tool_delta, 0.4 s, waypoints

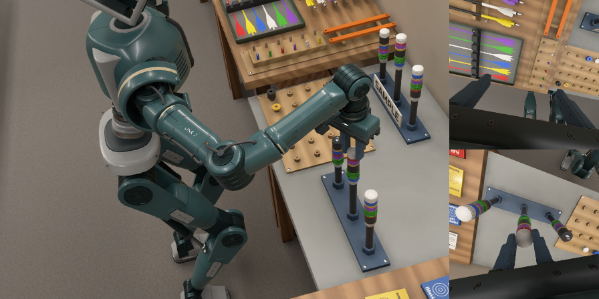R 139 1006 916, 1 100 0, -68 0 73, 27. L 27 873 1671, 0 100 0, 21 0 -98, 110. Base. Camera 2049, -11 72 69, 99 16 0

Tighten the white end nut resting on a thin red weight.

R500500500500500447510 L500500500
